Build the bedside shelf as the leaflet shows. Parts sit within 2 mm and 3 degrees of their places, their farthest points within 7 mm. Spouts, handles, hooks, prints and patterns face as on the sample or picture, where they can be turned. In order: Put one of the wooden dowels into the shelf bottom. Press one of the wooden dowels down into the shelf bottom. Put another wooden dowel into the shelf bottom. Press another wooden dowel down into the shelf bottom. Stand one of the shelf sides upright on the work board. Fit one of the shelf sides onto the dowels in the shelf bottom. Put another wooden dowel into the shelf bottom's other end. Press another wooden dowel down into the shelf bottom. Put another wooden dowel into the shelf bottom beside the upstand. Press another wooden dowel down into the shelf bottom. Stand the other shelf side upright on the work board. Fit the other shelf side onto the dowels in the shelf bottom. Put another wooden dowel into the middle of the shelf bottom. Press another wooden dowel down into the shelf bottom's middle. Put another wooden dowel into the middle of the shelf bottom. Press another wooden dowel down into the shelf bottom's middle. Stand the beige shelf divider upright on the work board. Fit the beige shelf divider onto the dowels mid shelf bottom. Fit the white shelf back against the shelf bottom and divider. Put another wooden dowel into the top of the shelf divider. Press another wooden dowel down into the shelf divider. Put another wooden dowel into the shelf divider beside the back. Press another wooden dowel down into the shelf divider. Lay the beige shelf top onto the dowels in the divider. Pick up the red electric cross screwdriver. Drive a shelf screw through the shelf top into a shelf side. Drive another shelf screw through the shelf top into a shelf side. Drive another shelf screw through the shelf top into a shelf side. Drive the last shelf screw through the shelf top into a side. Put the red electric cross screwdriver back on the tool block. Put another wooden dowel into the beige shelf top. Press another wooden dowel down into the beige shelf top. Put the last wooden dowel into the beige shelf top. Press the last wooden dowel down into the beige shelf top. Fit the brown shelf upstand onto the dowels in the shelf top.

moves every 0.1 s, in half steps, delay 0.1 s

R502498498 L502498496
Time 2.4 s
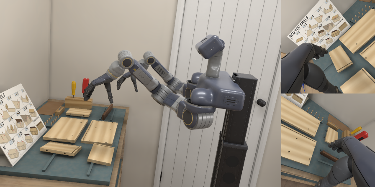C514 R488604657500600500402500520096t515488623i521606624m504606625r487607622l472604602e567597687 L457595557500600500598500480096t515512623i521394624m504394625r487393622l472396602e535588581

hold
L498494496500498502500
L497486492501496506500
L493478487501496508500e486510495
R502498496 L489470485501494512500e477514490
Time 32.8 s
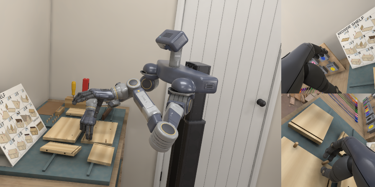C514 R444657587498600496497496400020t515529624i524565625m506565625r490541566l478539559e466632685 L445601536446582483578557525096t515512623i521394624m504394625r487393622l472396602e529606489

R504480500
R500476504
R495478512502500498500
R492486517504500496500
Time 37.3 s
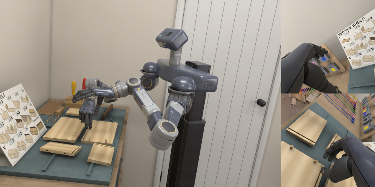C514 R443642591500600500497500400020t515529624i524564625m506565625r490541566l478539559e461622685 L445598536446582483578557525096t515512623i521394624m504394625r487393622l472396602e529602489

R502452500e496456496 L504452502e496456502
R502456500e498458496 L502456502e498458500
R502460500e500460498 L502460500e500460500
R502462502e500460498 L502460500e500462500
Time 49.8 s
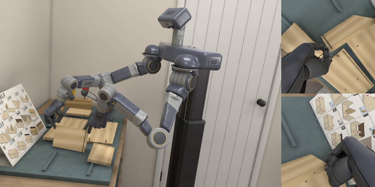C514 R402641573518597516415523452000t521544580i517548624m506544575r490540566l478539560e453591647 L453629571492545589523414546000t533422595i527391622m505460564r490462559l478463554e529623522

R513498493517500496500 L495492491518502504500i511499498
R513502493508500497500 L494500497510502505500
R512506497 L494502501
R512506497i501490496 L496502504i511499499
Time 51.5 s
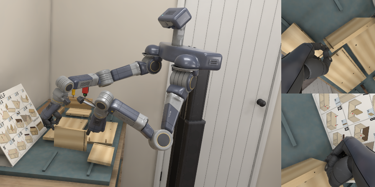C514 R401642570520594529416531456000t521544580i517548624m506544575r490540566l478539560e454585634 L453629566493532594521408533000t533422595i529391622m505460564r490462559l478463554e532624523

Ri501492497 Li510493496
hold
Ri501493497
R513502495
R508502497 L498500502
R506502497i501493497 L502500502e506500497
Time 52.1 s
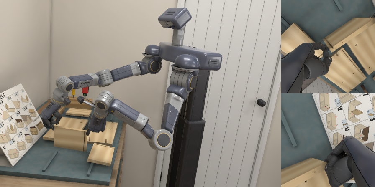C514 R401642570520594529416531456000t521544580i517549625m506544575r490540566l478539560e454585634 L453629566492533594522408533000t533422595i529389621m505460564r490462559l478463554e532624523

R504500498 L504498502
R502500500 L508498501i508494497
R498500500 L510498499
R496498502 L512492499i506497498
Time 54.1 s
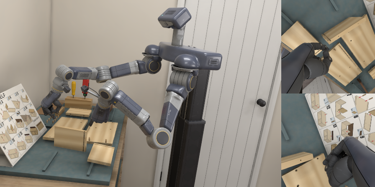C514 R399630577520594528416532456000t521544580i518548625m506544575r490540566l478539560e451581642 L456616566492532594524409533000t533423596i529390621m505460565r490462559l478463554e529621519

Lt485578521i496504502m501441555l501500502
Lt486565508m501442537r500498505l501499504
Lt490536498
Lt495516497m501482500r500499503
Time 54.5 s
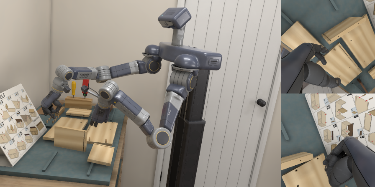C514 R399630577520594529416532456000t521544580i518548625m506544575r490540566l478539560e451581642 L456616566492532594524409533077t520495626i524394624m506413625r490461562l479462556e529621519

Lm500489499
Lt500504499r500500501l500499501
Lt500499500i500502501m500501500
R503496506500498502500 L500500502498500500500t500488501i500514501m500511500
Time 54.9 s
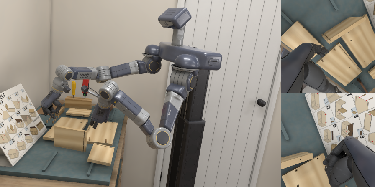C514 R399630577520594529416532456000t521544580i518548625m506544575r490540566l478539560e451581642 L456616566492532594524409533096t515511623i524394624m506394625r490460565l479462559e529621519

R507494513498498504500 L498500502494500499500t500485501i500516501m500512500
R511492527495500506500 L492502503486500501500t500486500m500512500
R518488544491498507500 L483506504478500500500t500489500i500511500m500512500e472472477
R526484561489496511500 L475510506472500497500t500487500i500513500m500512500e463456466
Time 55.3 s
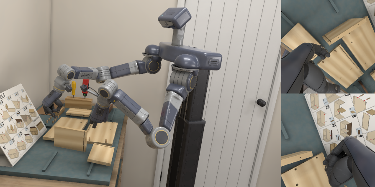C514 R400629580518595527416529454000t521544580i518548625m506544575r490540566l478539560e450583647 L454617565492537593524410537074t515497624i524409625m506406625r490460566l479461559e528620518

R531478573487496513500 L471514505466500497500t500485500i500512500m500512500e455450471
R534476582484496515500 L469514505464500498500t500488500i500511500m500512500e449454485
R536476586482494516500e535536612 L469514507464500498500t500497500i500505500m500507500
R538476584482494516500 L469514507464500498500t500498500i500504500m500505500
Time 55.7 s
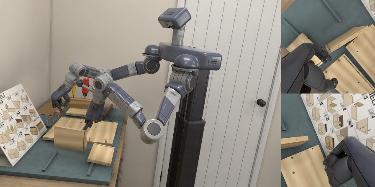C514 R405625594507598518415515450000t521544580i518548625m506544575r490540566l478539560e453591669 L448621566493558581522421558044t515481624i524423625m506422625r490460566l479461559e519610513

R538476584484494517500 L469514505462500498500t500497500i500502500
R538476584484494517500 L467516505462500498500t501483497i499509499m500508498r500499498l500500498
R536476584484494517500 L467516505464500498500t500496499i500503499m500503499r500499500l501500500
R536478584484494515500 L469516505464500498500t500503500i500499500m500500501r500500501l500500501
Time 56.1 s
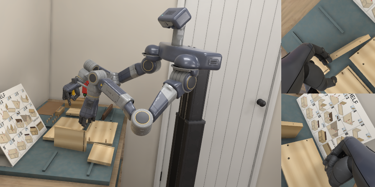C514 R412620612494600504416497445000t521544580i518548625m506544575r490540566l478539560e466600691 L441625566495578562521440577033t515476624i524429625m506428625r490460565l479461559e507602515

R536478584484494515500e596538564 L469516505464500498500m500497501
R536476584484494517500e605536555 L469516505462500498500
R536478584484496517500e613538539 L469516505462500498500
R536478584484496517500e614538524 L469516505464502498500
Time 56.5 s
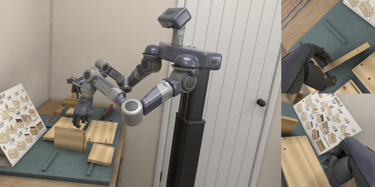C514 R419615630481598492420480443000t521544580i518548625m506544575r490540566l478539560e488610705 L433629566497592538520463591035t515478624i524428625m506428625r490460566l478461560e497594522

R534478582484494515500e608536509 L469518505464502498500
R531480573485494513500e593526499 L471518505466500499500
R526484561489496511500e572526485 L476514504470500499500
R520490542493498509500e545526476 L484510502478500500500
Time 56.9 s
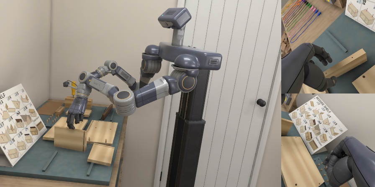C514 R425610648471593479426464444000t521544580i518548625m506544575r490540566l478539560e512617708 L426634566499599512521488597036t515479624i524428625m506428625r490460566l478461560e488588533

R514492525495498506500e521522476 L490506499486500501500
R507496511 L496502498
R504498502500500500500 L500500498
hold
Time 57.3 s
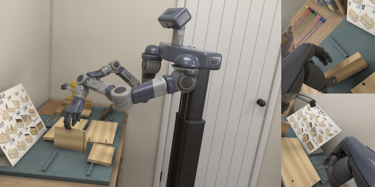C514 R427608654466591474429458444000t521544580i518548625m506544575r490540566l478539560e518622703 L423635566500600500521500598036t515479624i524428625m506428625r490460566l478461560e485586539

hold
hold
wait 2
R504498496
L504500498
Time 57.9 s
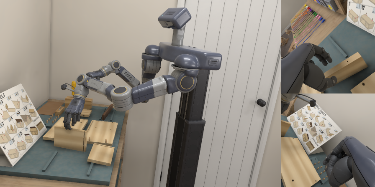C514 R428609654467591474428458444000t521544580i518548625m506544575r490540566l478539560e518622703 L423635566500600500521500598036t515479624i524428625m506428625r490460566l478461560e485586539

hold
hold
L502500498t500499500
L502506498t500495500i500505500m500504500
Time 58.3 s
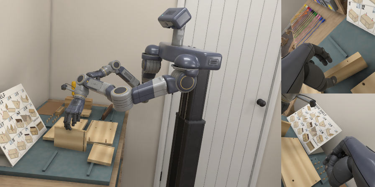C514 R428608654467591474428458444000t521544580i518548625m506544575r490540566l478539560e518622703 L423636566500600500521500598036t515479624i524428625m506428625r490460566l478461560e485586539

L502514498
L504524500i500505500m500504500
L504530500t500497500i500505500m500504500
L504526500t500497500i500505500m500504500
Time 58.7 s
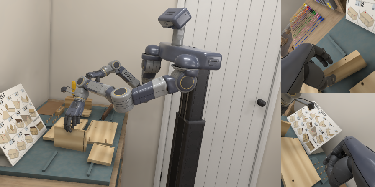C514 R428608654467591474428458444000t521544580i518548625m506544575r490540566l478539560e518622703 L423640567500600500521500598027t515474624i524433625m506432625r490460566l478461560e486588539

L504518500t500497500i500505500m500504500
L502508500t499497500i500505500m500505500
Lt499496500i500505500m500504500
Li500505500m500505500
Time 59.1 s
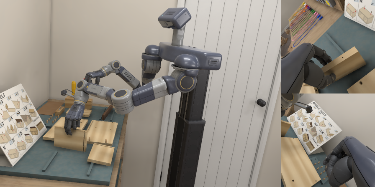C514 R428608654467591474428458444000t521544580i518548625m506544575r490540566l478539560e518622703 L423643567500600500521500598017t515471624i524439625m506437625r490460566l478461560e486590540

Lt500496500i500505500m500505500
Lt500501500i500501500m500505500
Li500500499m500505500
Lt501495499i499504499m500501499
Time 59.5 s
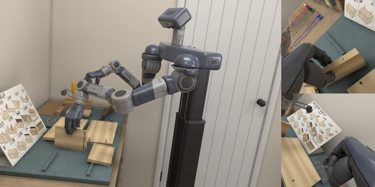C514 R428608654467591474428458444000t521544580i518548625m506544575r490540566l478539560e518622703 L423643567500600500521500598013t515470625i524442626m506442626r490460566l478461560e486590540

Lt502486497i499507498m500502498r500500498l501500498
L504496498t502480494i498509497m500505497r500500497l501500497
L504490498i498510497m500507497
L502480498t502482494i498511496m499508496r500500497l501500497e494484497
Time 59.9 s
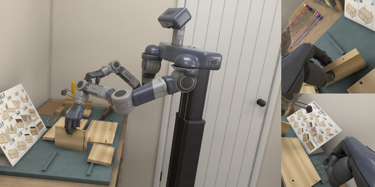C514 R428609654467591474428458444000t521544580i518548625m506544575r490540566l478539560e518622703 L423643567500600500521500598010t515468624i524443626m506442625r490460564l479461558e486590540

L502472498500502500500r500500497
L506468501500506500500l500500498
L508466501500512500500r500500497l500500498
L510472503500520500500
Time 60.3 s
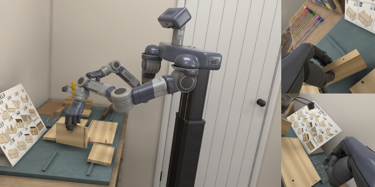C514 R428608654467591474428458444000t521544580i518548625m506544575r490540566l478539560e518622703 L424638567500600500524500597010t514468624i524443626m506442625r491460561l479461555e486587539

L514482503500528500500r500500497l500499498
L516490506500532500500
L515494508500536500500
L515496508500538500500m500508497r499499499l500499498e514498465
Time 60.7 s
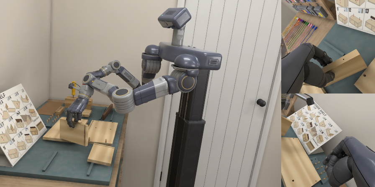C514 R428608654467591474428458444000t521544580i518548625m506544575r490540566l478539560e518622703 L426634568500600500544500590010t514468624i524444626m506442625r491460558l479460553e487586533

L516496506500536500500e514494465
L515494508500536500500e513494467
L517494508502536500500r500499499l500499499
L517496508502538500500
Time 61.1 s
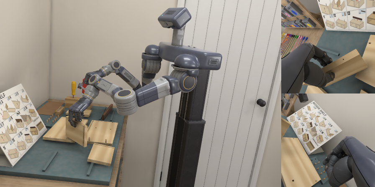C514 R428609654467591474428458444000t521544580i518548625m506544575r490540566l478539560e518622703 L429634570500600500567500574010t514468624i524444626m506442625r490459557l478459551e490586526

L516496506500538500500
L516496506500536500500r500498499
L515496508500536500500e517494470
L517496508500536500500e517490470
